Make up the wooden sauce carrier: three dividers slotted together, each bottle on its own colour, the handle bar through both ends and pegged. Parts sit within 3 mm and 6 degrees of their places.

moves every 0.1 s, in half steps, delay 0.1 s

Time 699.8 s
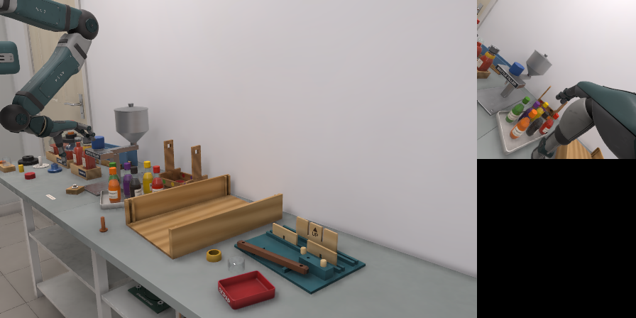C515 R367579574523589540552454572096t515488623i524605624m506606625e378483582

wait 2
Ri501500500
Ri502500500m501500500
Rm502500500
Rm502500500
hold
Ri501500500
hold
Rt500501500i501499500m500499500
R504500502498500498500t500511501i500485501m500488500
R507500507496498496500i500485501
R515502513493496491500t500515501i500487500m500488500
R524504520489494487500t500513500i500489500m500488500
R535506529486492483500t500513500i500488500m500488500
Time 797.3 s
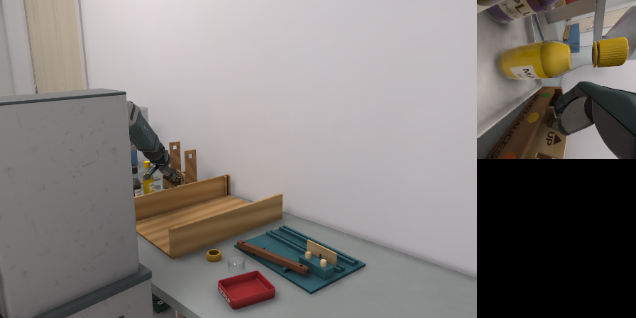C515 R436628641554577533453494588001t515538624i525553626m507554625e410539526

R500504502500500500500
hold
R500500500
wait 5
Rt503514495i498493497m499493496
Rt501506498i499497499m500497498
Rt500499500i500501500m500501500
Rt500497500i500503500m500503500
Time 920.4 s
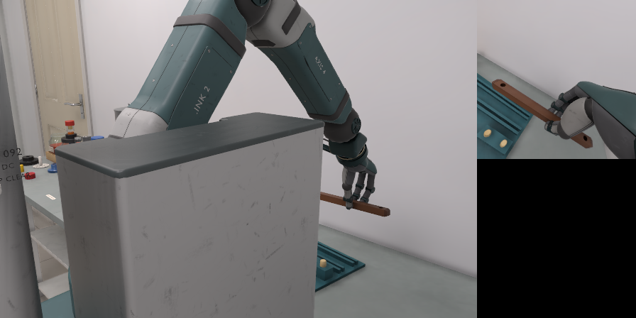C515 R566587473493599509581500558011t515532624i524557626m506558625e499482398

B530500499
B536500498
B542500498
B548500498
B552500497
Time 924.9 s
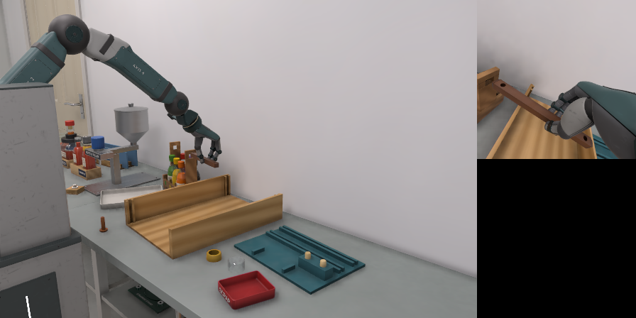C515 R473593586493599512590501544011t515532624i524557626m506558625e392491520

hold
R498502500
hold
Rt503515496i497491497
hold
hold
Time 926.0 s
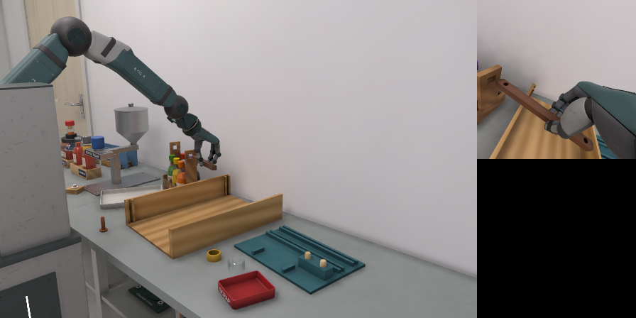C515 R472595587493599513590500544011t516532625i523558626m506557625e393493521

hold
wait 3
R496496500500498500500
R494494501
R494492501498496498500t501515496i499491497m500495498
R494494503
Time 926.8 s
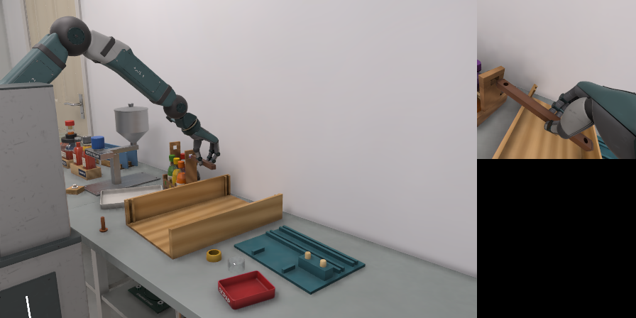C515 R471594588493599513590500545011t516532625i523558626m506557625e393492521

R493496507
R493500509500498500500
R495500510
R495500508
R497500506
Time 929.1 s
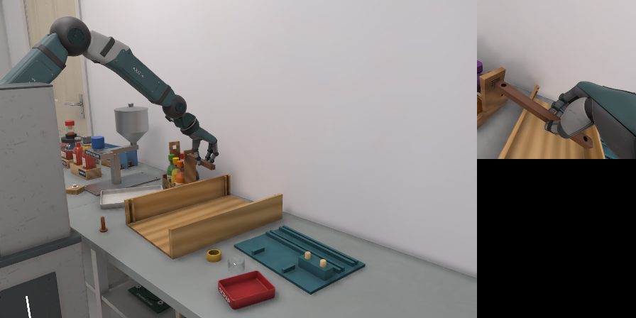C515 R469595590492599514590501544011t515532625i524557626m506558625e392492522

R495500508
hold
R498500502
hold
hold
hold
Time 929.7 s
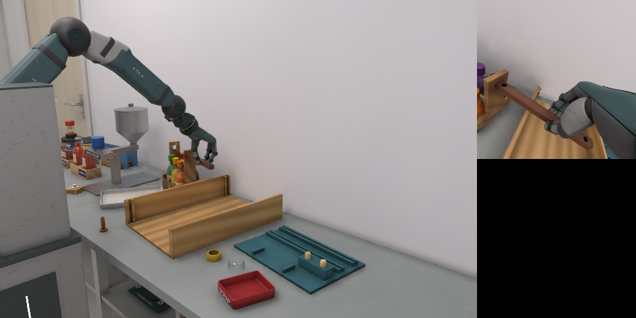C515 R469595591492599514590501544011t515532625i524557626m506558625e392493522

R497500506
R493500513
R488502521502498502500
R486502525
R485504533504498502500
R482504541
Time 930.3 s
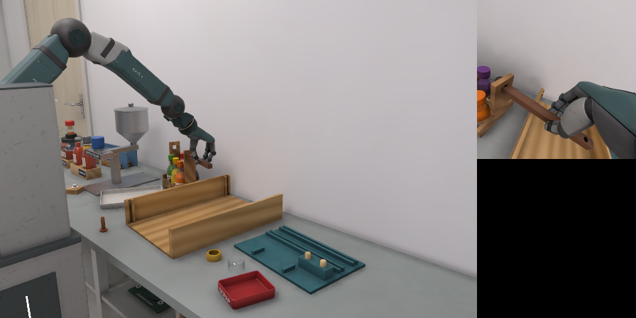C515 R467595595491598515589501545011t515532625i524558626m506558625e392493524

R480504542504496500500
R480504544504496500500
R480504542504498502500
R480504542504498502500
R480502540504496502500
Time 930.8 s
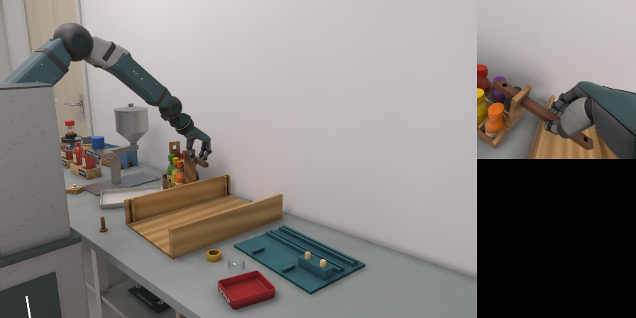C515 R462596606489598518588501547011t515532625i524558626m506558625e391496529

R481502534
R483502529502498502500
R486500525502498502500
R488500521
R490500517502498500500
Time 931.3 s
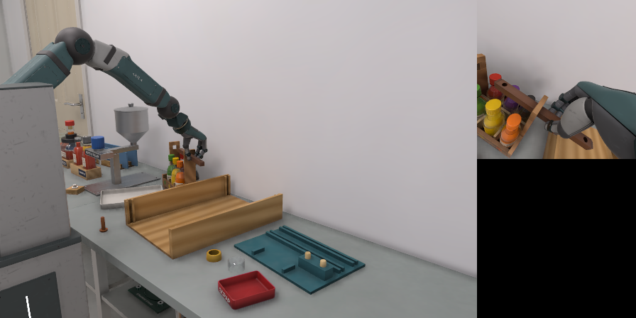C515 R458597614487597519587502549011t515532625i524558626m506558625e390498532

R493500509
R498500504
hold
hold
hold
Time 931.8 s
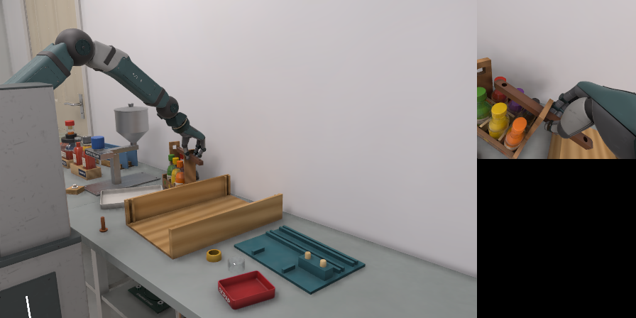C515 R456597617487597520587502550011t515532625i524558626m506558625e390499533

Rt501508498i499495499m500497499
Rt499500500i500499500m500499500
Rt500498500i500502500m500502500
Rt500496500i500504500m500504500
Rt500492499i500508499m500511499
Ri500510499m500509499
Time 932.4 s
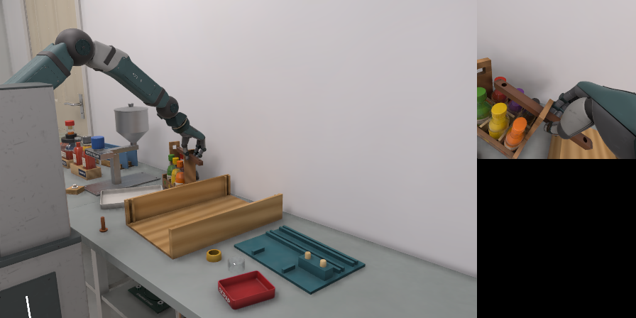C515 R456597617487597520587502550015t515529625i524559626m506560626e390499533

Rt500497500i500507500m500506500
Rt500501500
hold
Ri500499500
R500494500t500501500
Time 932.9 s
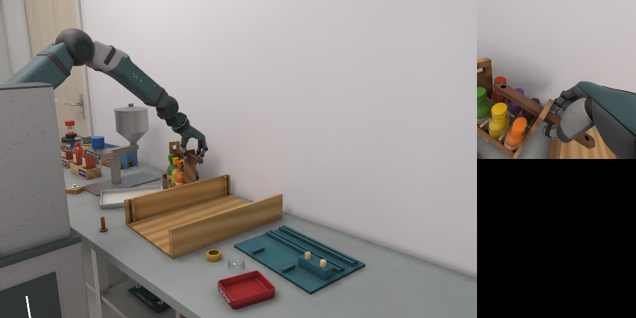C515 R456597617487597520587502550029t515525625i524569626m506569626e390499533

R500486498
R502472496500502500500
R503454492
R495446506504502500500
R479452532508504503500
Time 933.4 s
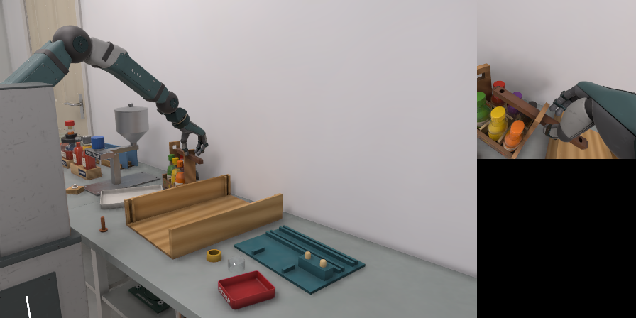C515 R457591616487597520587502549027t515525625i524568626m506568626e388496532

R464466559512504505500
R455478574516504505500
R460502567516504505500
R474536544510504505500
R486558521
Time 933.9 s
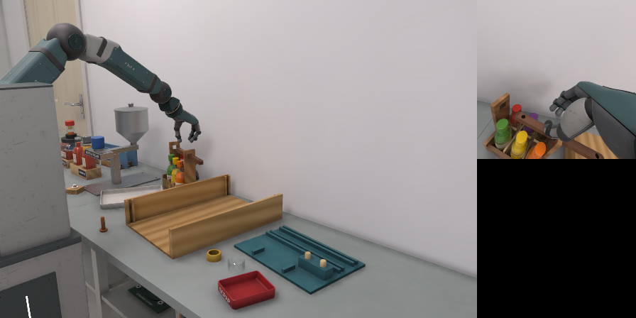C515 R448584630484594531589500546027t515525625i524568626m506568626e384496535

R493558507502500500500
R498542500
R500526498
R500516500
hold
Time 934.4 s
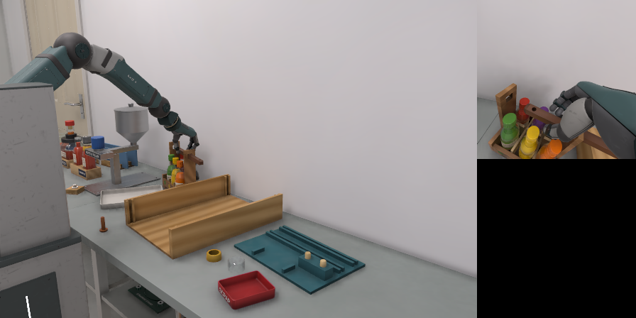C515 R446596632483593533589500545027t515525625i524568626m506568626e386501539

R500500500
hold
hold
hold
hold
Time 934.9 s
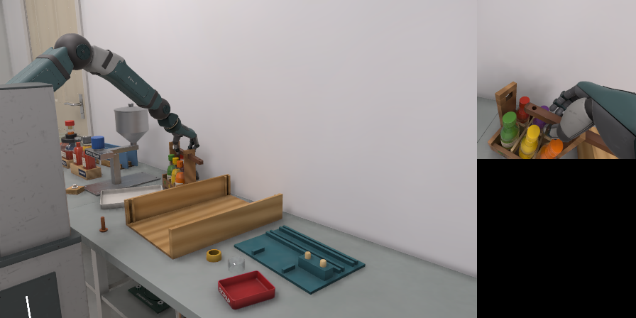C515 R446597632483593533589500545027t515525625i524568626m506568626e386502539

hold
hold
hold
hold
Rt500504500i500495500m500496500
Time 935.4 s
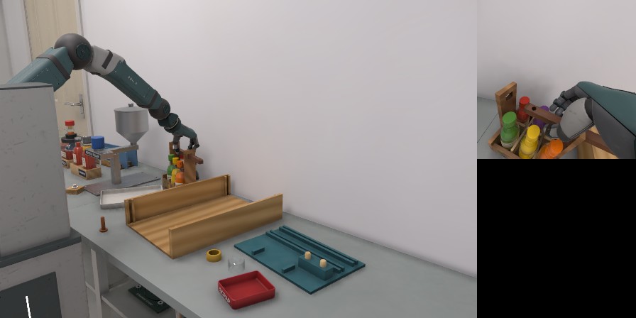C515 R446597632483593533589500545027t515525625i524568626m506568626e386502539

Rt500505500i500493500m500494500
Rt500505500i500493500
Rt500505500i500493500m500494500
Rt500504500i500493500m500494500
Rt500505500i500493500m500494500
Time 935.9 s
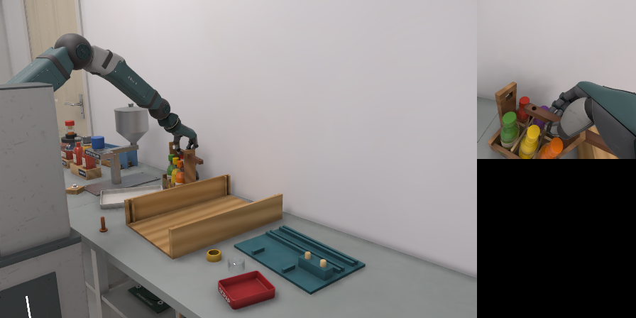C515 R446597632483593533589500545015t515531625i524560626m506562626e386502539

Rt500502499i500497499m500499499
Rt501507498i499496498m500498498
Rt501511496i499495497m500497497
Rt501512497m500496498
Ri499494498
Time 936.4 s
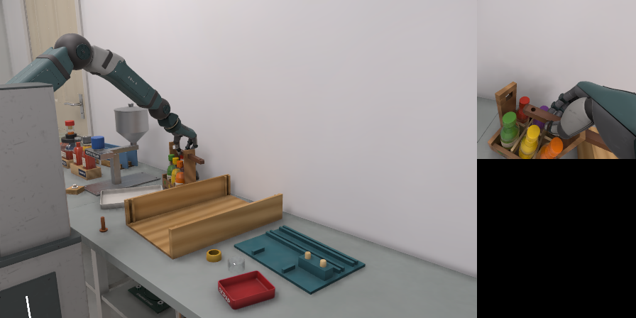C515 R446597632483593533589500545012t515531625i524557626m506560625e386502539

hold
Rt501510497
hold
hold
R495500510500498500500
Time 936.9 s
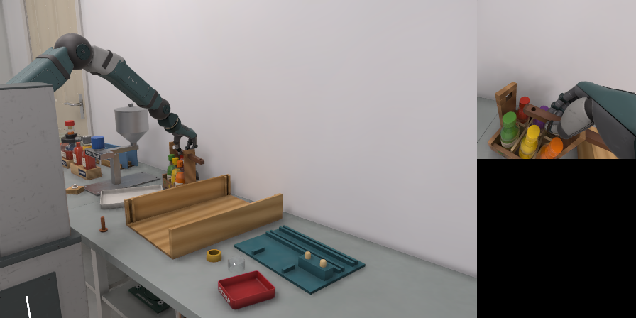C515 R446597632483593533589500545011t515532624i524558626m507560625e386502539

R492500519
R487500531500496500500
R485498535500494500500
R485500531
R490498521500496500500
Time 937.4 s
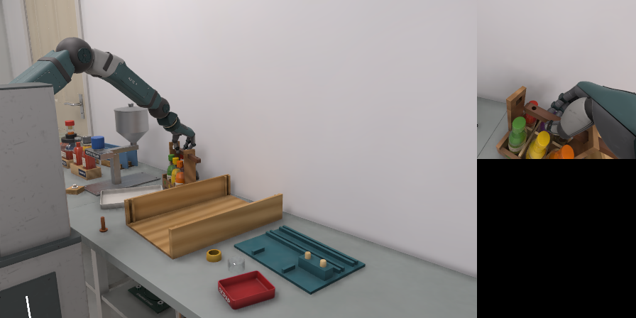C515 R444596639482593532588500548011t516532624i524558626m507559625e386504542

R495500510
R498500504
hold
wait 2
R498500504
R495500508
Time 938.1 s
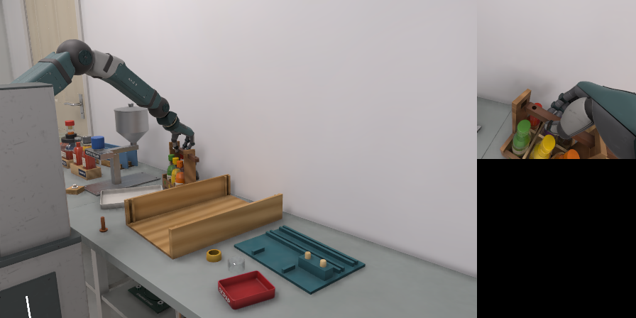C515 R443596641482593532587500549011t516531624i524558626m507559625e385506543

R493500509500498500500
R493498509
R495498510
R495500510
hold
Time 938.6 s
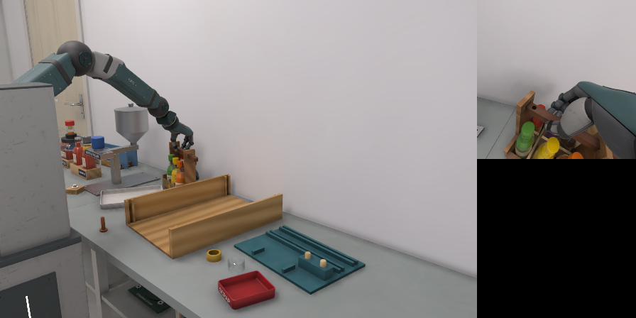C515 R442596643481593532587500550011t516531624i524558626m507559625e385507544

hold
hold
Ri498493498m500498500
hold
hold
R495498508500498500500
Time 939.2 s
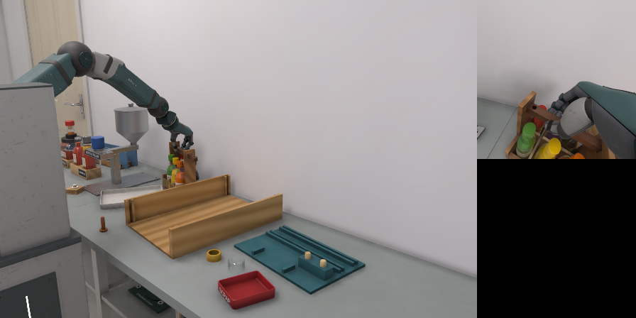C515 R441597643481593532587500550011t516532624i524558626m507559625e385507544

R490498517500496500500
R486500525500496500500
R485500527500496500500
R486500523500496500500
R488500519
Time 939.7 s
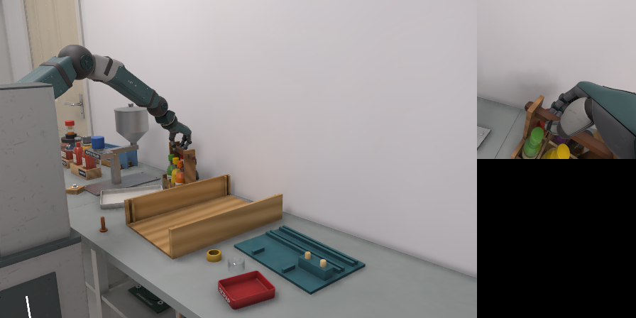C515 R439596648480593531585500552011t516532624i524558626m507558625e384509546

hold
hold
Rt498510497
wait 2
Rt499505499i500496499m500499500
Rt501500500i500499500m500499500
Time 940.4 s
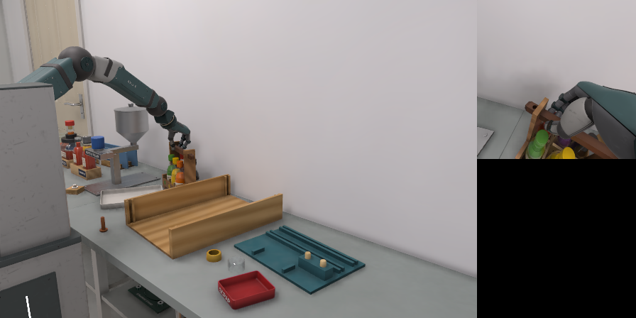C515 R438597650480593532585500553011t516532624i524558626m507558625e384510548

Rt500498500i500502500m500502500
Rt500496500i500504500m500505500
Rt499491499i500512499m500511499
Ri499512499m500509500
Rt499497500i500507499
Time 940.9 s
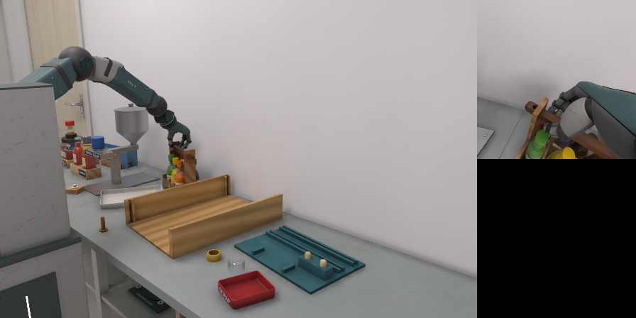C515 R438597650480593531585500553025t516525624i524565626m507565625e384510548

hold
Ri500499500
hold
R500494500
R500488500
R500474500500498498500
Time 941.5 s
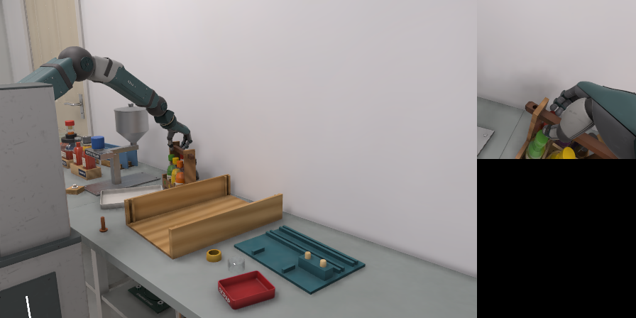C515 R438596650480593531585500553030t516524625i524569625m507569625e384510548

R500458498
R499448488496496496500
R501448472491488491500
R500456460487482485500
R500466456486478483500
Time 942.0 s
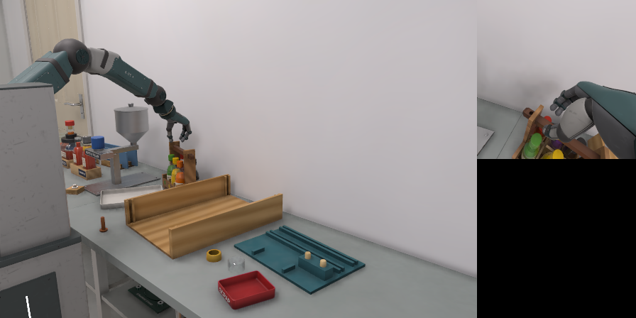C515 R438586647482594528582499557030t516524625i524569625m507569625e382504544

R498472456485480485500
R500476460487482487500
R501480468489484489500
R500484474491488491500
R500490482493490493500
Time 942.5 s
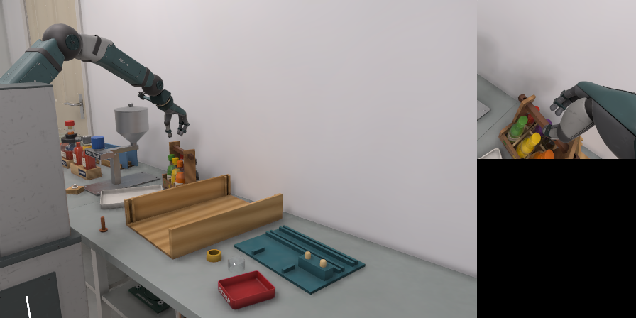C515 R438579636492599515571495571030t516524625i524569625m507569625e380495537

R499494488
R501496494498498498500
R500498496
hold
hold
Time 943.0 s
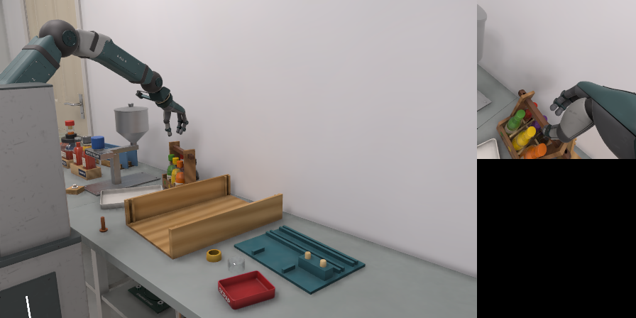C515 R438577633495599511567495574030t516524625i524569625m507569625e379493535

hold
B500500497
B500500491
B500500481
B501500471
R502500500 B501500461
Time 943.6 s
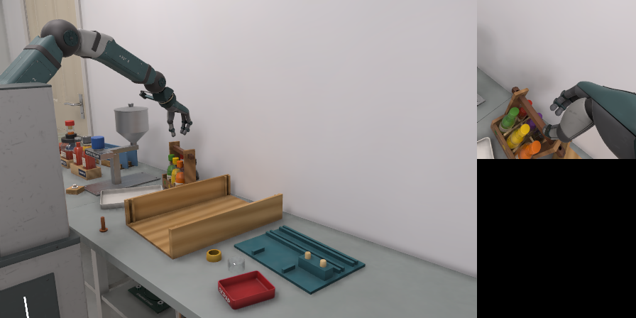C515 R444577630495599511570495572030t516524625i524569625m507569625e381493534

B501500452
B500500444
R500500498 B501500437
R500500498 B501500431
B501500427
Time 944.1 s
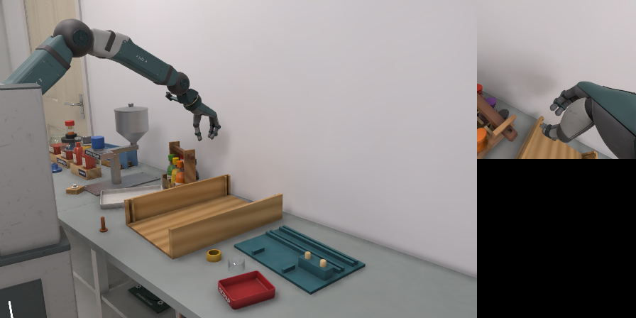C515 R473577609497599512582495556030t516524625i524569625m507569625e391493529

B501500423
B501500419
B501500417
R500500498 B501500417
B501500419
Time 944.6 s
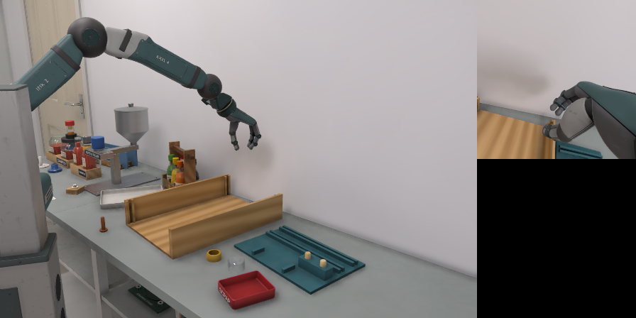C515 R507577570501599512595495530030t516524625i524569625m507569625e405493517

B501500421
R500498500 B501500424
B501500428
R500500500 B501500434
B501500441
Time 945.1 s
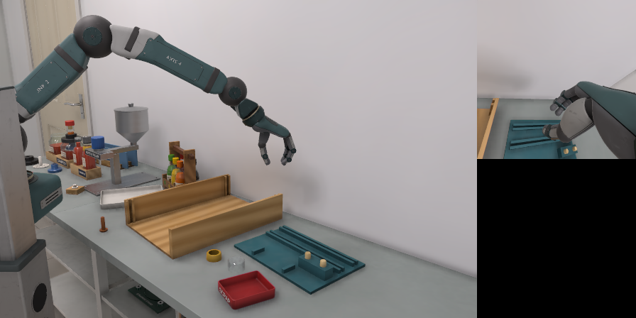C515 R527577524504599512600495502030t516524625i524569625m507569625e415493502

R500500502 B501500449
B501500458
B501500467
B500500477
R500500502 B500500486
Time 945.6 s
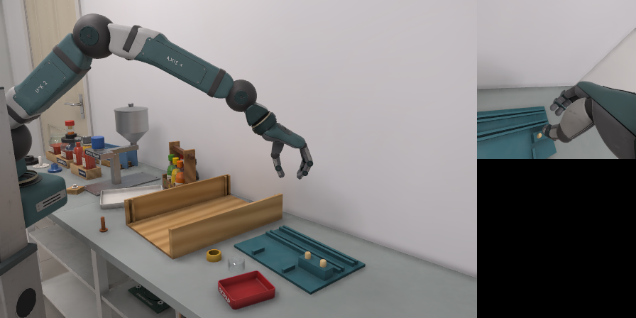C515 R533577497506599511599495486030t516524625i524569625m507569625e419493491

hold
R498500502
hold
hold
hold
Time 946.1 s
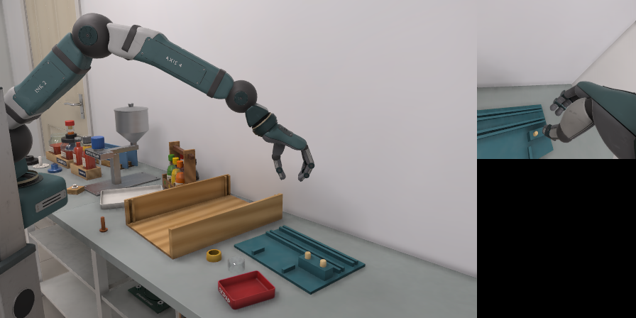C515 R533577494506599511599495485030t516524625i524569625m507569625e419493490

R502508498498498500500
R506518497496496502500
R513532491492490501500
R517548488488486501500
R522566484484480503500
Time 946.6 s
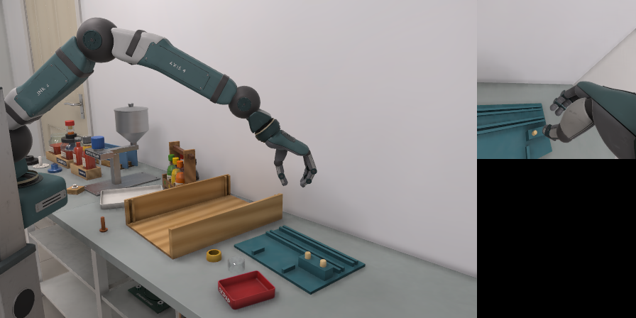C515 R535582493505600507599496490030t516524625i524569625m507569625e421496490

R528578482480476504500
R530582479480476504500
R528582479480476502500
R520578484484482503500
R513572489490488501500
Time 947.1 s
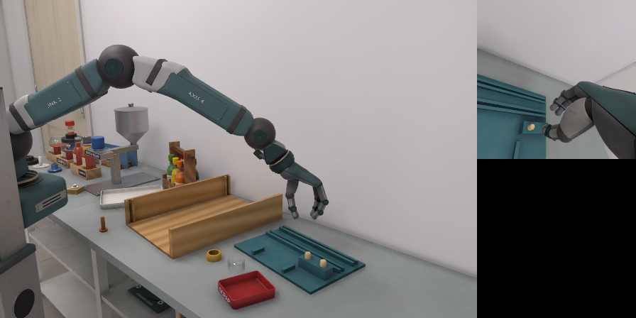C515 R542603487502599489599499511030t516524625i524569625m507569625e432510488

R507558495494494499500
R502546498
R500530500
R500518500
R500508500
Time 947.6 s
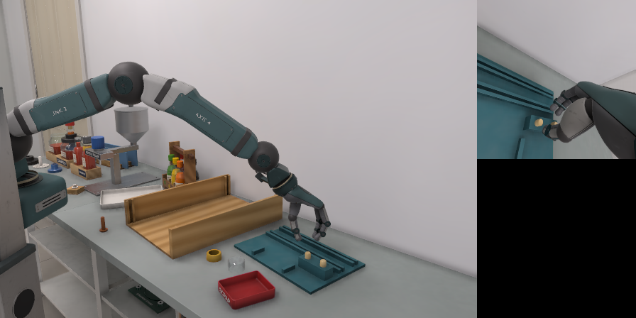C515 R543615486502599486599500515030t516524625i524569625m507569625e437519488

hold
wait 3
R500506500
R500514500
R500526498
R502534498
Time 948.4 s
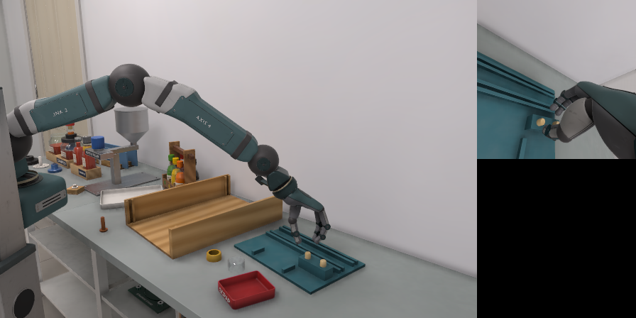C515 R543617486502599486599500515030t516524625i524569625m507569625e438521488

R500536498
R500530498
R500522498
R500514500
R500506500
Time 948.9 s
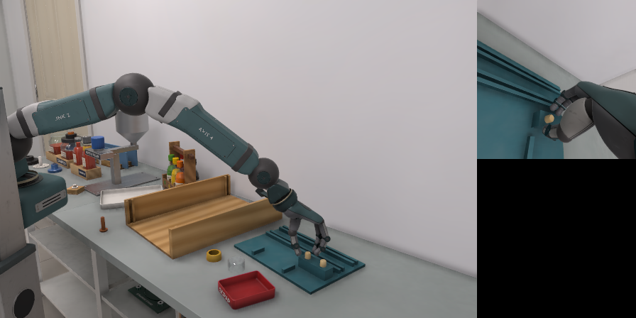C515 R544625485502599486599500515030t516524625i524569625m507569625e440526487

hold
hold
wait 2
Rt500506500i500495500m500495500
hold
Ri500495500m500495500
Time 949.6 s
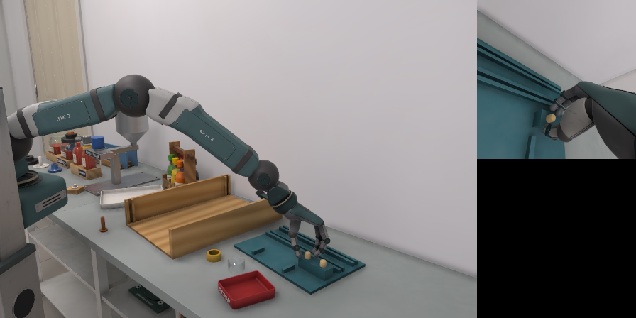C515 R544626485502599486599500515026t516526625i524567626m507567626e440527487

Rt499505500i500494500m500494500
Rt499504500i500495500m500495500
Rt500505500i500494500m500494500
Rt500505500i500494500m500494500
Rt500505500i500494500m500494500
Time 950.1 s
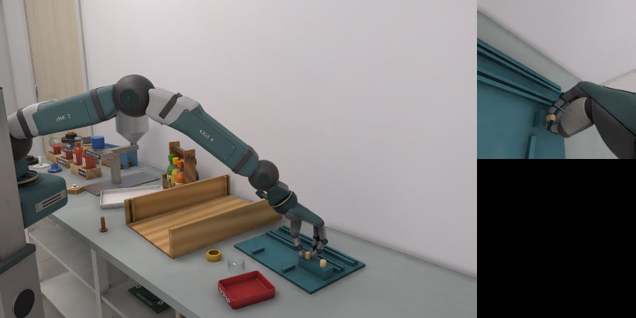C515 R544626485502599486599500515011t515533625i524559626m507559626e440527487

Rt500503499i500498499m500498499
Rt501508497i499496498m499497497
Rt501514495i498494497m499495496
Rt501515495m499494497
Ri498492497m500493497
